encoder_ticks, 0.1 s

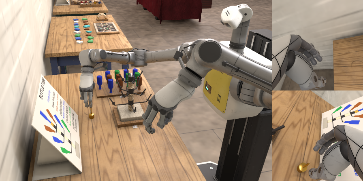R joints 53 50 -32 92 91 -80 -32, 689 -228 861, 0 0 -100, 27 96 0, 45, tips 14 20 134, 26 81 136, 7 82 135, -11 44 71. L joints 104 102 -75 109 -89 80 -120, 528 383 1130, 7 -16 -99, -91 -42 0, 39, tips 14 -23 134, 26 -78 136, 7 -78 136, -11 -43 71. Torso joints 595. Base. Camera 738 970 1577, -21 -85 -48, -97 23 1
2656,2616,1678,3093,3081,1140,1679,45,14,20,134,26,81,136,7,82,135,-11,44,71,3226,3203,1199,3290,1031,2960,685,39,14,-23,134,26,-78,136,7,-78,136,-11,-43,71,595,0,0,2048

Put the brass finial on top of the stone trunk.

2642,2609,1673,3088,3070,1152,1668,45,14,20,134,26,81,136,7,82,135,-11,44,71,3226,3202,1199,3289,1031,2960,686,39,14,-23,134,26,-78,136,7,-78,135,-11,-44,71,595,0,0,2048
